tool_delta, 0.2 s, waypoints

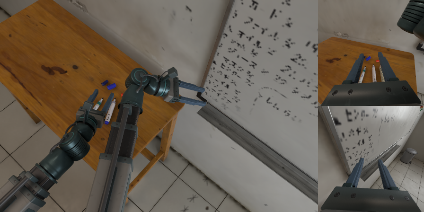R 192 864 493, 93 36 -1, -1 0 -100, 44. L -145 864 491, 21 37 91, 97 0 -23, 44. Camera 1032, 5 89 46, 100 -5 0

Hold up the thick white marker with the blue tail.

R478500508500501500500 L478500509500502500500
